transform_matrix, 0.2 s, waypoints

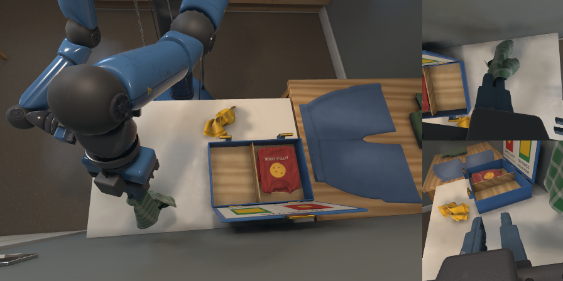R 498 -221 273, 20 95 -24, 98 -20 0, 22. L 709 -44 522, 35 0 -94, -30 -95 -11, 2. Base. Camera 751 64 947, -31 9 -95, 6 100 7
right matrix: 0.053 0.979 0.196 0.498 0.236 -0.203 0.950 -0.221 0.970 -0.004 -0.242 0.273; gripper: 0.022
left matrix: 0.889 -0.295 0.350 0.709 -0.315 -0.949 0.000 -0.044 0.333 -0.110 -0.937 0.522; gripper: 0.002
base: 0.000 0.000 0.000

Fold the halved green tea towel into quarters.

right matrix: 0.051 0.979 0.200 0.498 0.236 -0.206 0.950 -0.221 0.970 -0.001 -0.241 0.273
left matrix: 0.937 0.069 0.342 0.708 0.073 -0.997 0.002 -0.044 0.341 0.023 -0.940 0.522; gripper: 0.000
